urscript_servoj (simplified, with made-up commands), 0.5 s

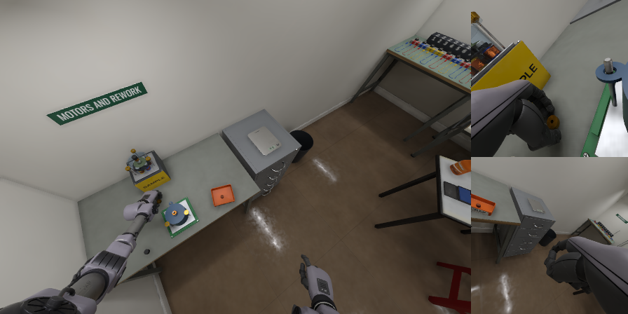R joints -44 -8 134 -2 -53 -7, 231 -251 246, 0 -1 -100, 100 0 0, 0, tips 32 78 94, 26 110 121, 5 41 64, -11 37 59, -27 36 54. L joints -2 25 48 38 -14 -6, 336 544 18, 0 0 -100, -94 -34 0, 33, tips 15 -23 124, 23 -71 125, 5 -71 125, -11 -40 66, -27 -38 60. Torso joints 702. Base. Camera 223 21 1019, 47 15 -87, 31 -95 0
right: servoj([-0.7656, -0.1318, 2.3341, -0.0303, -0.9244, -0.1174])
right: rq_move(255)
right: set_thumb([0.032, 0.078, 0.094])
right: set_index([0.026, 0.110, 0.121])
right: set_middle([0.005, 0.041, 0.064])
right: set_ring([-0.011, 0.037, 0.059])
right: set_little([-0.027, 0.036, 0.054])
left: servoj([-0.0417, 0.4396, 0.8410, 0.6619, -0.2408, -0.0992])
left: rq_move(167)
left: set_thumb([0.015, -0.023, 0.124])
left: set_index([0.023, -0.071, 0.125])
left: set_middle([0.005, -0.071, 0.125])
left: set_ring([-0.011, -0.040, 0.066])
left: set_little([-0.027, -0.038, 0.060])
set_torso([0.702])
set_base([0.000, 0.000, 0.0000])

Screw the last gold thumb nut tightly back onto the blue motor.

right: servoj([-0.7656, -0.1310, 2.3342, -0.0297, -0.9250, -0.1169])
right: set_index([0.027, 0.110, 0.121])
right: set_middle([0.005, 0.040, 0.064])
right: set_ring([-0.011, 0.038, 0.058])
left: servoj([-0.0351, 0.4365, 0.8278, 0.6697, -0.2367, -0.1128])
left: rq_move(179)
left: set_thumb([0.015, -0.026, 0.124])
left: set_index([0.023, -0.067, 0.125])
left: set_middle([0.005, -0.067, 0.125])
set_base([0.000, 0.000, 0.0001])
